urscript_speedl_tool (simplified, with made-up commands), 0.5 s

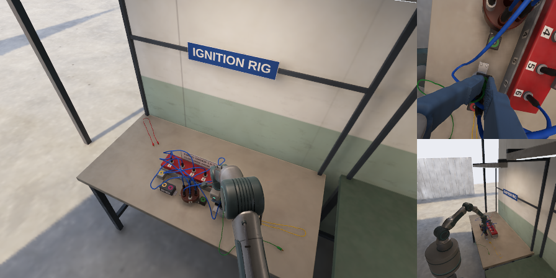R 69 1063 606, 3 100 7, 42 -8 90, 7. Base. Camera 1179, 1 71 70, 100 -2 0

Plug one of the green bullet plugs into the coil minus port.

speedl(in_tool([-0.001, -0.002, 0.030, 0.00, -0.01, 0.00]), a=5)
rq_move(255)
set_base([0.000, 0.000, 0.000])
